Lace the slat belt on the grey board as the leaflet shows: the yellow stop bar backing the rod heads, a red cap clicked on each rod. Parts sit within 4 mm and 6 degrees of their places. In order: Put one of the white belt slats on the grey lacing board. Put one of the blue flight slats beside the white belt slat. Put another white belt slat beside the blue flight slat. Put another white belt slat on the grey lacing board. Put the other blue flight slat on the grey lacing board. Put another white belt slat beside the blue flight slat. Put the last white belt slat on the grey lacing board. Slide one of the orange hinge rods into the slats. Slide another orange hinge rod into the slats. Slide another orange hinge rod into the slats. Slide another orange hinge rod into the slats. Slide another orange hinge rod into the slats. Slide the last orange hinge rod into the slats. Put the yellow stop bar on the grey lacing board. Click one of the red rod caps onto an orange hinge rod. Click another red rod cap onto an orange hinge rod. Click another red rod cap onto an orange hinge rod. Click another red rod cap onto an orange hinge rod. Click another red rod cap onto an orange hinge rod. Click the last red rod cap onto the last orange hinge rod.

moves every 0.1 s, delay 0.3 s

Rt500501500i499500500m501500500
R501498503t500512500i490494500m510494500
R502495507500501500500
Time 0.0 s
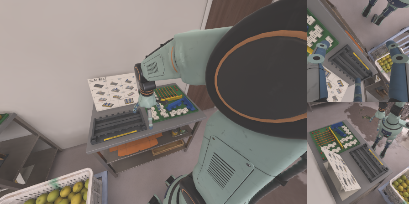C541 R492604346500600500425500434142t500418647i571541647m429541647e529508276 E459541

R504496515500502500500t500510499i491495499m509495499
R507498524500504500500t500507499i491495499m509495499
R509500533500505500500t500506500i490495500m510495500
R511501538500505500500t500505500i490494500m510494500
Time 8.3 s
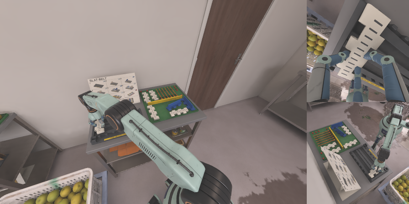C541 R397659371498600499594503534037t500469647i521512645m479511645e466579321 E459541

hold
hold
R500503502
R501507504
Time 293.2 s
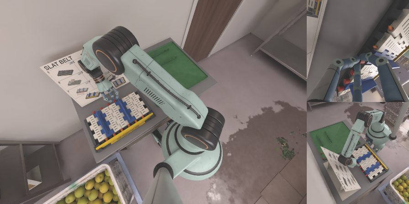C567 R432660325529586458548449429005t500497644i513506646m486506646e473554316 E466568

R503500495i485497492
Rt500503498
R502501497
Ri485498493
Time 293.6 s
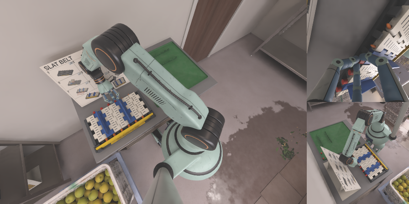C567 R433660323529586458548449429005t500495645i513505645m487503645e474552315 E466568

hold
R500501500
R499501502
R497501504
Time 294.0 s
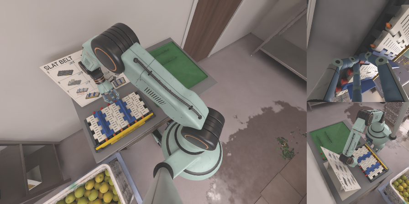C567 R433660323529586458548449429005t500495645i513504645m487503645e474552315 E466568

R497501506m515500493
hold
R499501502i484495491
Rt500504497i488493493m513493493
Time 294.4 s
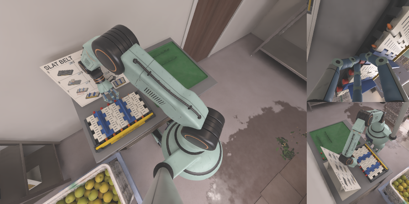C567 R432660325530586458548449429006t500497644i513506646m487507645e473554316 E466568

Rt500504498
Ri487493493
R501500499t500502499
R502500496
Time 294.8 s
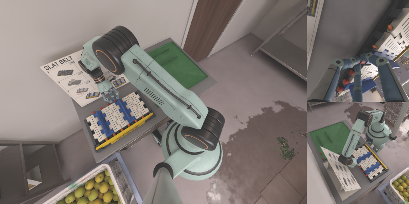C567 R432660325530586458548449429004t500499643i513507646m486507646e473554316 E466568

Ri487494493m514495494
Rt500503498i487495493
Rm513496494
R501501500
Rt500502499i490497495m510497495
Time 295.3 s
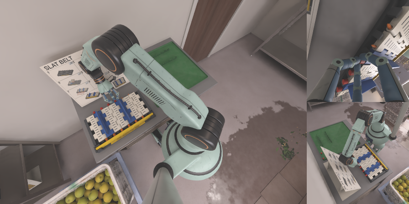C567 R433660324530586458548449429004t500498643i513506646m487506646e473553315 E466568

R500501500t500501500i496499499m504499499
Rt500499500i501500500m499501500
Rt500497500i503501500m497502500
R500499500t500494500i505502500m495503500
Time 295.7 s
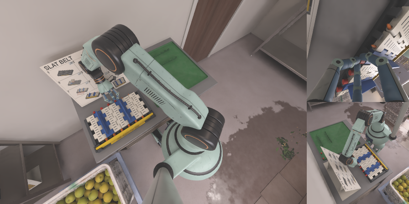C567 R433660324529586458548449429005t500498643i513506646m486506646e473553315 E466568

R500494500t500483503i509506501m491506501
R500489501t500482503i510508501m490508501
R501486502t500488503i504504501m495505501
R502487502t500496501i498500500m502500500
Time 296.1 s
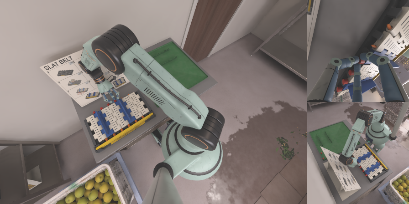C567 R433659324530586458548449429016t500490644i517508646m482508646e473553315 E466568

R502492501
Rm504498500
hold
hold
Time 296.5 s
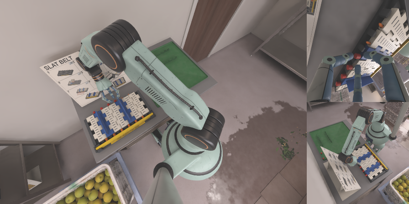C567 R433654325529586458548449429029t500479646i520511646m479512646e475550315 E466568

R502487501502503499500
R507476503504508498500
R518477508511521494500
R528485512517535491500
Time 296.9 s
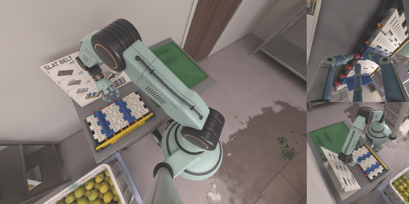C567 R434652325529586459547449428027t500479646i519511646m481511646e476548314 E466568

R533492514519542490500
R534496515519545491500
R534499516519546493500
R534499515517546494500
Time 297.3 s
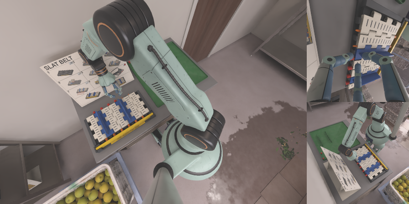C567 R446645331520593468494469405027t500479646i519511646m481511646e486534313 E466568

R535499515515547495500
R534499515514547497500
R534499515513548499500
R533499515512548500500
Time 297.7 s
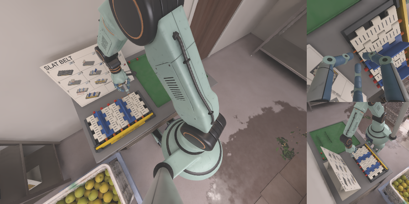C567 R459645337511597479438491422027t500479646i519511646m481511646e499523310 E466568

R531500516510548502500
R528500518509548504500
R524500519508548506500
R521500519506548507500
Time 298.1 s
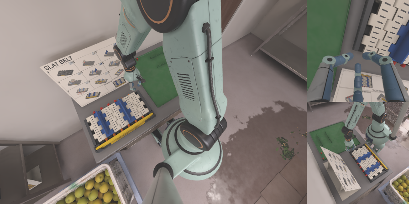C567 R474645345498600495400498492027t500479646i519511646m482511646e510516307 E466568

R519500520504548509500
R516500522503548510500
R513500524502548512500
R509500524502546514500
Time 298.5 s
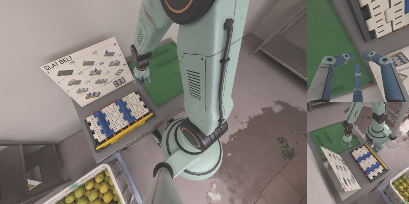C567 R483645354487599509422484561027t500479646i519511646m482511646e517512306 E466568

R507500525500546515500
R504500525499543516500
R500500525498540517500
R498500525497538518500
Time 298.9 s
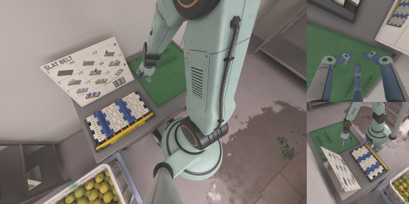C567 R486645365477595522484474595027t500479646i519511646m482511646e520512308 E466568

R496500527496539520500
R493500530494541522500
R489499532493541524500
R487499533492541526500
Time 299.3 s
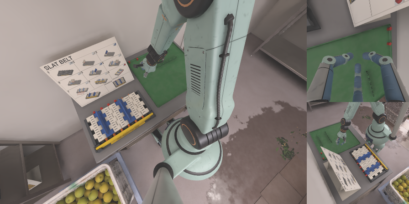C567 R485645375469590532539482590027t500479646i519511646m482511646e520515313 E466568

R486499534491541528500
R485499535490540530500
R485499535489538531500
R486500534488536532500
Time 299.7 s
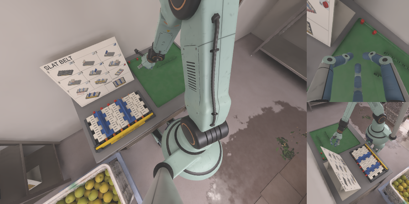C567 R480645389460581543585516550027t500479646i519511646m482511646e519520320 E466568

R486500533487534533500
R485501533486533534500
R486510531487529532500
R488523526488524528500
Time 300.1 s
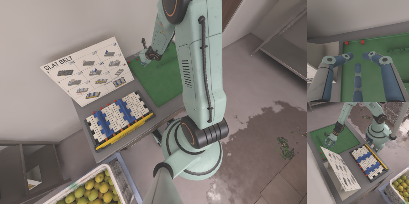C567 R474645404451569554579561494027t500479646i519511646m482511646e517527329 E466568

R491529518492516521500
R495528508497508511500
R498521502
R499511499
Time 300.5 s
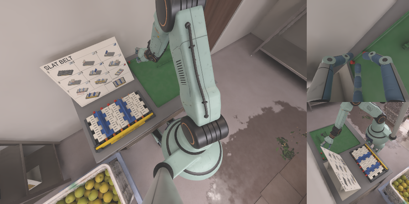C567 R469653416446559561541581458027t500479646i519511646m482511646e514540338 E466568

R499504499500500500500
hold
R500501500
hold
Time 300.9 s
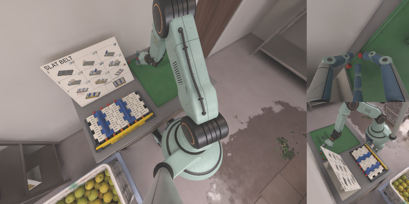C567 R469659416446557562538582457027t500479646i519511646m482511646e513545342 E466568

hold
R496503504
R493506508
R492507510
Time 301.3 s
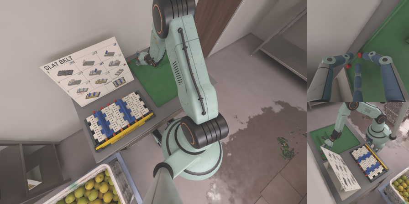C567 R469659416446557562538582457027t500479646i519511646m482511646e513545342 E466568

R493506509
R496504505
R498501502
hold
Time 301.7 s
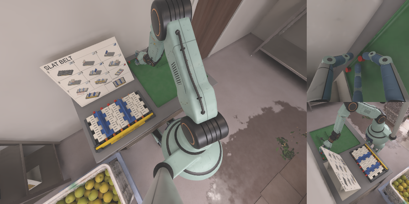C567 R466662420446557562538582457027t500479646i519511646m482511646e511549344 E466568

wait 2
Rt500504500i496498500m504498500
hold
Rt500504500i496498500m504498500
Rt500504500i496498500m504497500
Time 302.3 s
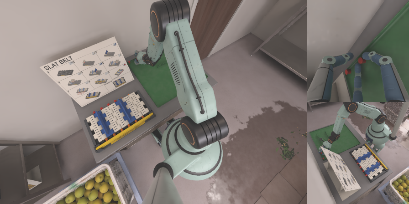C567 R465662421446557562538582457025t500480646i518511646m482510646e511550344 E466568

Rt500504500i496498500m504497500
Rt500504500i501500500m500500499
Rt500504500i501500499m500501499
Rt500504500
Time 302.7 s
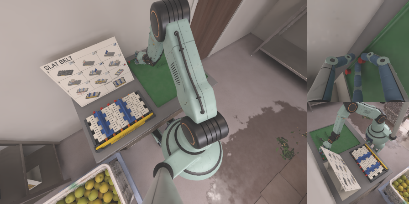C567 R465662421446557562538582457015t500486646i515508647m486507647e511549344 E466568

Rt500504500m500501500
Rt500504500i500501500
Rt500504500
Rt500504500
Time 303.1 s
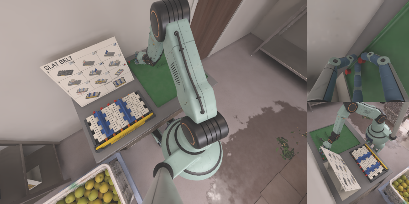C567 R465662421446557562538582457014t500490646i516508646m485508646e511550344 E466568

Rt500501499i497498499m503498499
Rt500503497i493496496m507496496
Rt500506495i488493494m512493494
Rt500507495i487494493m512493493
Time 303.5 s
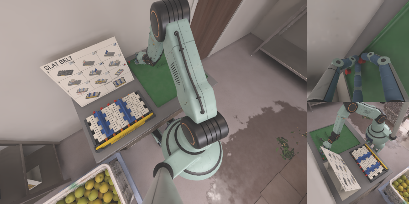C567 R465662421446557562538582457011t500495646i516509646m485508646e511549344 E466568

Rt500506497i488495494m512495494
hold
Rt500504498
hold
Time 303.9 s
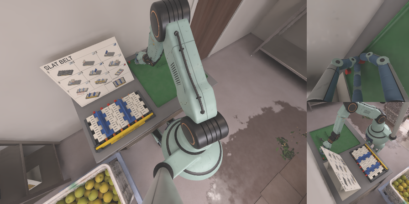C567 R465662421446557562538582457005t500497643i514506645m487505645e511549344 E466568

hold
R503489498501498498500m512496494
R508479494503495494500
R520481483508486483500
R532490472512477472500
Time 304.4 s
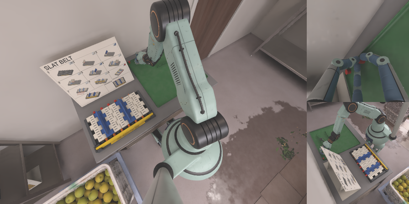C567 R465662420446558562538582457005t500497644i514506645m487505645e511548343 E466568

R536495467514471468500i488496494
R534498466514468467500
R530499468513467467500
R525500469512465468500m513497494
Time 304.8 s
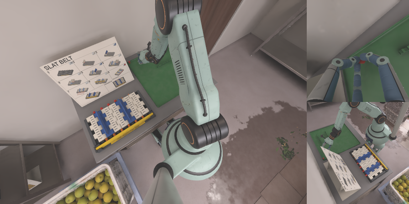C567 R477655410450566556574566488005t500497644i514506645m487506645e517536337 E466568

R520500470511464470500
R515500472510463471500
R510500473509461472500i487497494
R505500474508460474500
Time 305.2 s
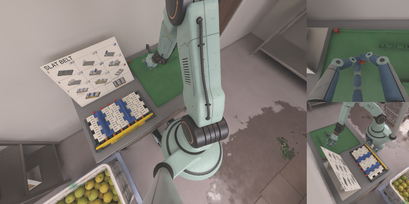C567 R488655397457577547589528535005t500497644i514506645m487506645e521528330 E466568

R501500475507458475500
R498500476506458476500
R495500480504462480500
R492501482503465483500
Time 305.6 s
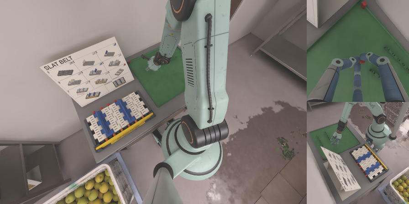C567 R492655384467588534550485585005t500497644i514506645m487506645e521522324 E466568

R491501484502466484500
R489501484501467486500
R488501485501466487500
R484501485500462487500
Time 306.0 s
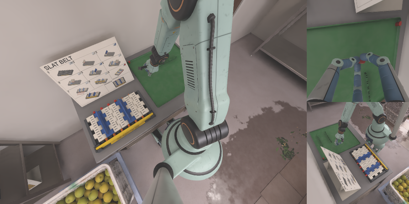C567 R489655376476594524493474596005t500497644i514506645m487506645e518520320 E466568

R480500484499458486500
R478500483498455487500
R477500482497453488500
R477500482496453490500t500503498i487497494
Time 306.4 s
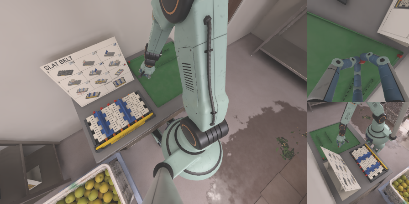C567 R482655369485598513438480576005t500497644i514506645m487506645e513521319 E466568

R477500483494454491500
R477501483492453493500
R477500483491453495500
R477500483490454497500
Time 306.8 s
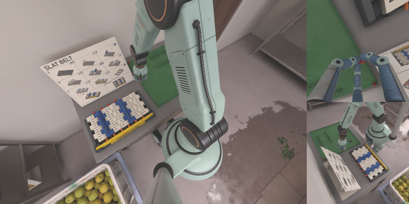C567 R474655362495600502403494525005t500497644i514506645m487506645e506524318 E466568

R476500483489454498500
R476501483488454500500
R477501483487455501500t500503499m514497493
R477501482485454503500
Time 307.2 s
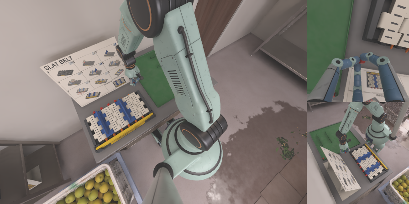C567 R464655354506599488410500455005t500497643i514506645m487506645e498529319 E466568

R477501482484454504500
R477501483483456506500i486497494
R477501483481456507500
R477501483480457508500
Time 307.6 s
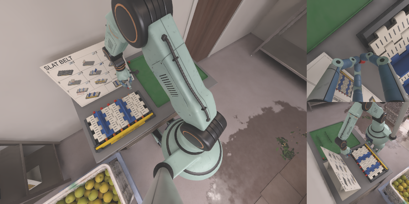C567 R453655345518595474467481407005t500497644i514506645m487506645e489537319 E466568

R477501483479459510500
R482507486483468509500
R490515491489480506500i486497493
R495514496494490503500
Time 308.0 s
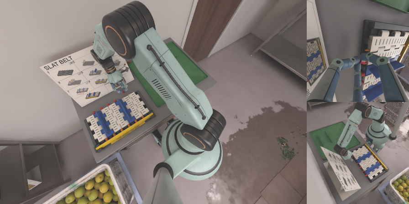C567 R443655337528588462531454417005t500497644i514507645m487506645e480547320 E466568

R498508499
R499503500499499501500
hold
hold
